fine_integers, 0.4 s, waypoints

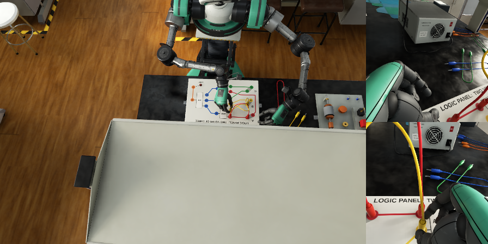R 575 129 71, 16 45 -88, 95 -30 2, 9, tips 16 29 124, 15 64 125, 7 43 72, -10 41 64, -21 40 58. L 629 291 112, -6 -74 -67, -100 8 0, 12, tips 15 -27 124, 16 -66 125, 6 -44 74, -10 -40 66, -21 -39 60. Base. Camera 1227 91 1396, -37 -14 -92, -17 98 -8
57507,12913,7106,-22590,-16660,-5938,943,1581,2934,12391,1503,6443,12515,653,4310,7203,-1021,4064,6421,-2150,3999,5807,62947,29118,11218,16449,-17858,7283,1236,1533,-2744,12398,1567,-6592,12546,636,-4369,7398,-1009,-4019,6580,-2134,-3865,5954,0,0,0

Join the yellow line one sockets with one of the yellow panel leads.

57411,12950,8754,-22585,-16665,-5936,355,1461,3332,12392,1503,6040,12514,650,4324,7360,-1017,4047,6596,-2126,3864,5997,62948,29114,11194,16448,-17856,7282,1242,1500,-2818,12433,1520,-6679,12535,632,-4361,7353,-1020,-4072,6526,-2060,-3895,5903,0,0,0
